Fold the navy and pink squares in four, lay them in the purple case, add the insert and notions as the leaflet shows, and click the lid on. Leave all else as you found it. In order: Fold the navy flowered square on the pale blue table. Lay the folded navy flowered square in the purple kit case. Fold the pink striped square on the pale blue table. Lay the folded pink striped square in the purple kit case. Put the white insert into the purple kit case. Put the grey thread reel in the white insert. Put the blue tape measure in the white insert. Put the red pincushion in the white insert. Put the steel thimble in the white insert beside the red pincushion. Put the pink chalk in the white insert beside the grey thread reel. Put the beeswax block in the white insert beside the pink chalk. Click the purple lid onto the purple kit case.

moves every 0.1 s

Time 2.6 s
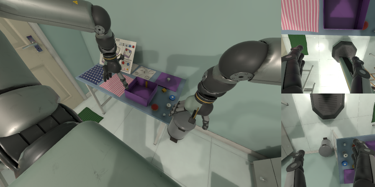C549 R552604301500600500415500553126t500425645i523574647m500574647r477574647e606510253 L464596354501600500584499446126t500576645i523426647m500426647r477426647e404502314 E533549

R500499499 L500499498
R500497498 L500497499
R500491498e500493501 L500491499e502492501
R501484498e500485501 L500483498e502483501
R501477499e500479500 L500476498e502478501
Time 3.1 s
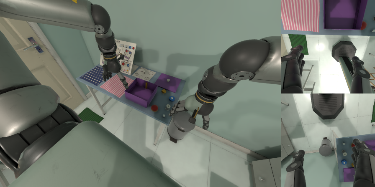C549 R552603301500600500415500553126t500425645i523574647m500574647r477574647e606510252 L464596354501600500584499446126t500576645i523426647m500426647r477426647e404502314 E533549

R500474498e499478499 L500474498e502477500
R500475499e499478500 L501475499e502478500
R500479499e500480501 L501478498e502479501
R500481499e500481501 L500480498e502480502
R500480499e500481501 L500480499e501480502
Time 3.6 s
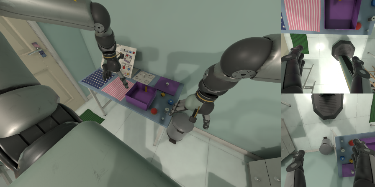C549 R552602301500600500415500553126t500425645i523574647m500574647r477574647e606510252 L464595354501600500584499446126t500576645i523426647m500426647r477426647e404502314 E533549

R501479498e500480501 L500479499e501480502
R500479498e500480501 L500478498e502479502
R500481498e500481501 L500481498e502480502
R500486498e500484503 L501485498e502482504
R501493499e500491503 Le502489504
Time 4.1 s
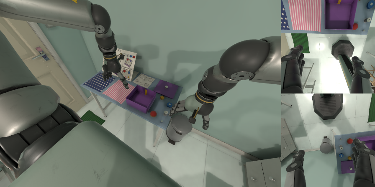C549 R552603301500600500415500553126t500425645i523574647m500574647r477574647e606510253 L464596354501600500584499446126t500576645i523426647m500426647r477426647e404502314 E533549

hold
hold
R500498498
hold
hold
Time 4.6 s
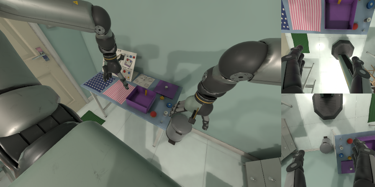C549 R552604301500600500415500553126t500425645i523574647m500574647r477574647e606510253 L464596354501600500584499446126t500576645i523426647m500426647r477426647e404502314 E533549

B500502500
B501507500
B502513500
B504519500
B505524501
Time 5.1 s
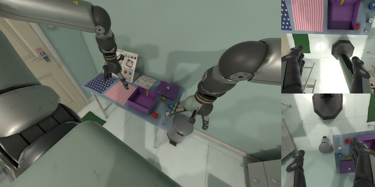C549 R552604301500600500415499553126t500425645i523574647m500574647r477574647e606510253 L464596355501600500584499446126t500576645i523426647m500426647r477426647e404502314 E533549

B505529501
B506534500
B507538500
B508542501
B508547501
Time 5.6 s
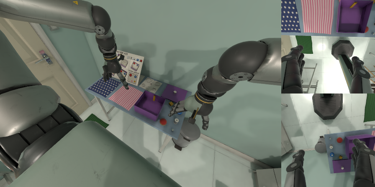C549 R552604301500600500415500553126t500425645i523574647m500574647r477574647e605510253 L464596355501600500584499446126t500576645i523426647m500426647r477426647e403502315 E533549

B509551500
B509555500
B510557501
B510560501
B511562501
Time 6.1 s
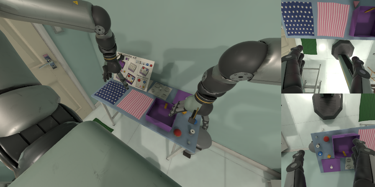C549 R552604301500600500415500553126t500425645i523574647m500574647r477574647e605510253 L464596354501600500584499446126t500576645i523426647m500426647r477426647e403502315 E533549

B511564501
B512565501
B512567501
B512567501
B512568501
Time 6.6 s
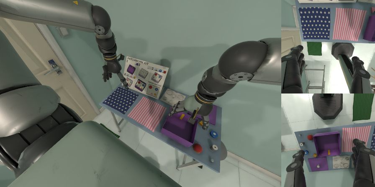C549 R552604301500600500415500553126t500425645i523574647m500574647r477574647e608510250 L464596354501600500584499446126t500576645i523426647m500426647r477426647e406502312 E533549

B512566501
B512566501
B512565501
B511563501
B510560501
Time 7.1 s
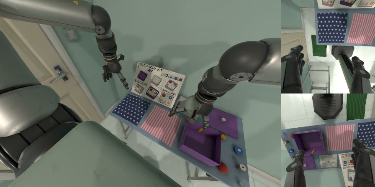C549 R552604301500600500415500553126t500425645i523574647m500574647r477574647e606510252 L464597354501600500584499446126t500576645i523426647m500426647r477426647e404502314 E533549

B510558500
B510555500
B509552501
B508548501
B508543501
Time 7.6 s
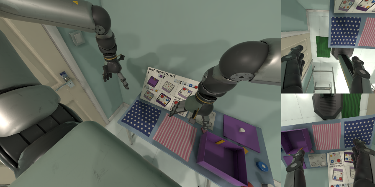C549 R552604300500600500415500553126t500425645i523574647m500574647r477574647e606510252 L464597354501600500584499446126t500576645i523426647m500426647r477426647e404502314 E533549

B507539500
B506534500
B505530500
B505525501
B504519501
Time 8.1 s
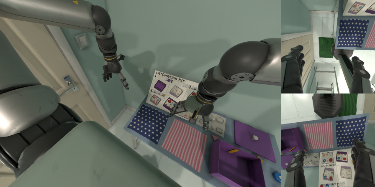C549 R552604300500600500415500553126t500425645i523574647m500574647r477574647e607510251 L464596354501600500584499446126t500576645i523426647m500426647r477426647e405502313 E533549

B502513500
B501508500
L501498497
hold
hold
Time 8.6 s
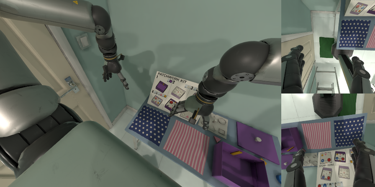C549 R552604301500600500415500553126t500425645i523574647m500574647r477574647e606510253 L464596354501600500584499446126t500576645i523426647m500426647r477426647e404502314 E533549

hold
hold
hold
hold
hold
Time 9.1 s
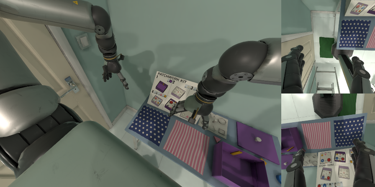C549 R552604301500600500415500553126t500425645i523574647m500574647r477574647e606510253 L464597354501600500584499446126t500576645i523426647m500426647r477426647e404502314 E533549

hold
L500499498
L499500499500499500500
L497500500500497499500
L495500500500494498500
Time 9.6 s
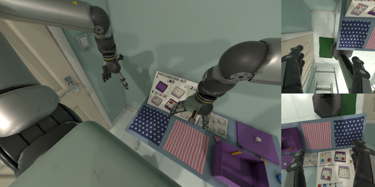C549 R552604301500600500415500553126t500425645i523574647m500574647r477574647e606510253 L463597355502600500586498449126t500576645i523426647m500426647r477426647e403503314 E533549

L493501499500492498500
L491502499500491498500e491505496
L490504499500489497500e489506494
L490505499499487496500e486511495
L489507499499485495500e484515495
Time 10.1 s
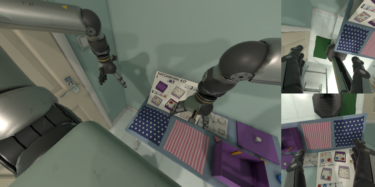C549 R552604301500600500415500553126t500425645i523574647m500574647r477574647e606510253 L458599355507600499593493465126t500576645i523426647m500426647r477426647e396507311 E533549

L489509498498484495500e483517495
L491511497497483495500e483519496
L493513496497482494500e483522496
L496515494496482494500e482525496
L499517493495482494500e485528499
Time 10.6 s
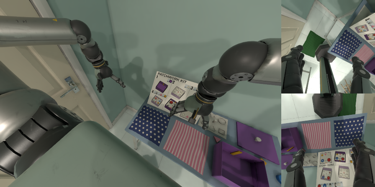C549 R552604301500600500415500553126t500425645i523574647m500574647r477574647e606510253 L455607354520598497598480501126t500576645i523426647m500426647r477426647e386519308 E533549

L503519491493482494500e487530501
L508521490492482493500e488533502
L513521490492483493500e492535505
L518521488491484494500e494537508
L523522486490485495500e498540512
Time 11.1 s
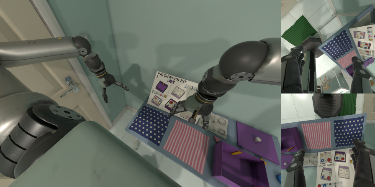C549 R552604301500600500415500553126t500425645i523574647m500574647r477574647e606510253 L460617350533594491590472532126t500576645i523426647m500426647r477426647e380536309 E533549

L527521485490487495500e501539513
L531519484490488496500e506537516
L535517482489489497500
L537515482490491498500
Re499500501 L538514480490492499500e519527523
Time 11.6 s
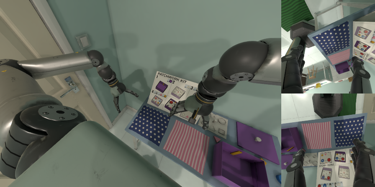C549 R552604301500600500415500553126t500425645i523574647m500574647r477574647e606510253 L480629340542588480578476558126t500576645i523426647m500426647r477426647e384555318 E533549

L538511480491493501500e522522524
L537508480492494503500e526516526
L534507480493495504500e528510526
L531506481495496505500e529505525
L527505483496496506500e532502525
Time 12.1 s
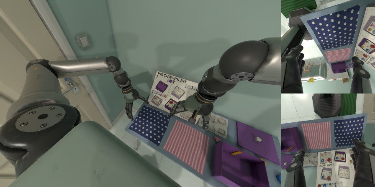C549 R552603301500600500415500553126t500425645i523574647m500574647r477574647e606510252 L498633330538588472573490568126t500576645i523426647m500426647r477426647e397562331 E533549

L523504484497496508500e532498523
L519504486499497509500e533492522
L515504489501497509500e531488519
L511503492503496509500e531486518
L507502495504496509500e528484514
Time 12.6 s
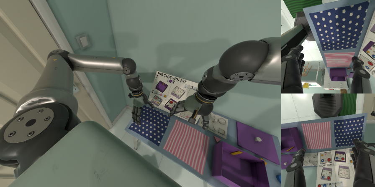C549 R552604301500600500415500553126t500425645i523574647m500574647r477574647e605510252 L506636325525594475569502573126t500576645i523426647m500426647r477426647e414558342 E533549

L504502498504496509500e527482512
L501502501505496509500e526479510
L499501504506496509500e526478508
L498500506507496508500e523479506
L497499507507495507500e520480504
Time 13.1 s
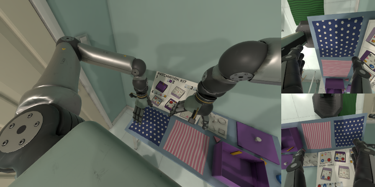C549 R552604301500600500415500553126t500425645i523574647m500574647r477574647e605510253 L506637328511598486562504578126t500576645i523426647m500426647r477426647e427547347 E533549

L496498507506495507500e518480503
L495498507506496506500e516483502
L495498507506496505500e513486501
L495497507505497504500e511487500
L496497506504498503500e510488499
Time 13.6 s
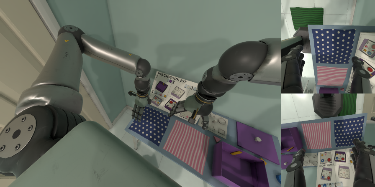C549 R552604301500600500415500553126t500425645i523574647m500574647r477574647e605510253 L503636333502600497556501583126t500576645i523426647m500426647r477426647e434538348 E533549

L497498504503498502500e508491499
L498498502503498502500
hold
hold
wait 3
L500499497
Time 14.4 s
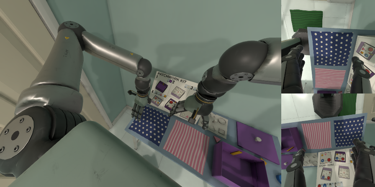C549 R552604301500600500415500553126t500425645i523574647m500574647r477574647e605510253 L502636334500600500554500584126t500576645i523426647m500426647r477426647e436535348 E533549

hold
hold
hold
E493502
E470507
E438514
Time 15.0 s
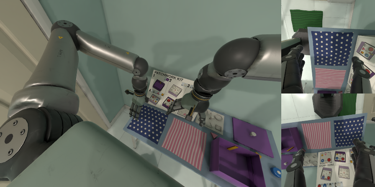C550 R549603302500600500413500550126t500425645i523574647m500574647r477574647e604510256 L498635334500600500551500586126t500576645i523426647m500426647r477426647e432535345 E531549

E408520
E395523
E402522
L501499499 E429516
hold
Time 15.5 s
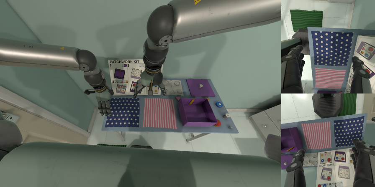C556 R507601319500600500400500502126t500425645i523574647m500574647r477574647e578507306 L448633322500600500502500600126t500576645i523426647m500426647r477426647e384533299 E502556

hold
hold
hold
hold
hold
R500499499500498500500 L501499500
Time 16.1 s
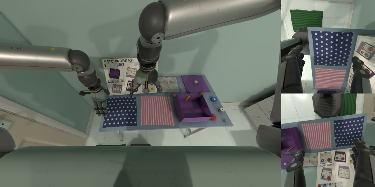C557 R504601319500600500400500498126t500425645i523574647m500574647r477574647e575507308 L444633320500600500499500600126t500576645i523426647m500426647r477426647e382532295 E500556

R494499502500486500500t500503500i500496500m500496500r500496500 L499498504500499500500t500496500i500504500m500504500r500504500
R487499504500474500500t500507500i500493500m500493500r500493500 L497499508500498500500t500493500i500508500m500508500r500508500
R483499505500468500500t500510500i500491500m500491500r500491500 L496503508500498500500t500490500i500510500m500510500r500510500
R482499506500468500500t500510500i500490500m500490500r500490500 L498508504500498500500t500489500i500510500m500510500r500510500
R483499506500467500500t500509500i500490500m500490500r500490500e480493499 L500511502t500491500i500510500m500510500r500510500
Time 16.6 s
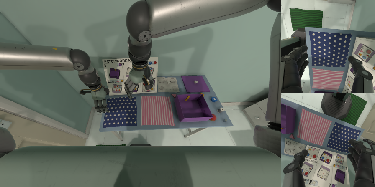C557 R496601322500600499413500450108t500436646i523562647m500562647r477562647e568506309 L443635323500600500496500600107t500564645i523439647m500439647r477439647e382534296 E500556

R485500506500467500500t500507499i500489499m500489499r500489499e480493498 L500511501t500493500i500510500m500510500r500510500
R486504505501471501500t500506499i500489499m500489499r500489499e482498500 L500512499t500494500i500511500m500511500r500511500
R488511504501475501500t500506500i500489500m500489500r500489500e484503502 L500513499t500494500i500511500m500511500r500511500
R492519503500482500500t500507499i500490500m500490500r500490500 L501512500t500493500i500511500m500511500r500511500
R495525501500488500500t500508499i500489500m500489500r500489500 L501512500500499500500t500492499i500511500m500511500r500511500
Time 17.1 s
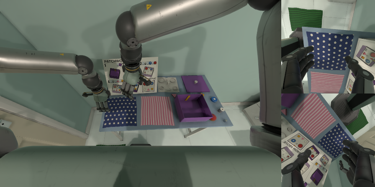C557 R489607325501600500445500417083t500445645i523545646m500545646r477545646e558505309 L443642324500600500496500600082t500555646i523455647m500455647r477455647e383537298 E500556

R497528501500491500500t500509500i500489500m500489500r500489500 L500512501t500491499i500512500m500512500r500512500
R497528501500491501500t500510500i500488500m500488500r500488500 L500512500t500491500i500512500m500512500r500512500
R497528501500491500500t500510500i500495500m500495500r500495500 L501512500t500490500i500505500m500505500r500505500
R496528500501491500500t500510500i500495500m500495500r500495500 L501512500t500490500i500505500m500505500r500505500
R496529501501491500500t500510500i500497500m500497500r500497500 L500512499t500490500
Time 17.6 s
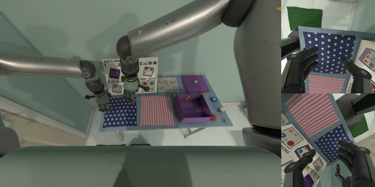C557 R487623326501600500460500408058t500458645i523534647m500534647r477534647e553514314 L443650324500600500495500600058t500542645i523467647m500467647r477467647e383542299 E500556

R497528501500491501500t500510500e488515506 L500512500t500490500
R497528501500491501500t500503500i500498500m500498500r500498500 L500512500t500498499i500503499m500503499r500503499
R497528501501491500500 L501512500t500494499i500504499m500504499r500504499
R497528500500491500500t500502500 L501512500500499500500t500498500i500500499m500500499r500500499
R495527500500491500500t500504500i500499500m500499500r500499500 L500512500t500497500i500501500m500501500r500501500e505506504
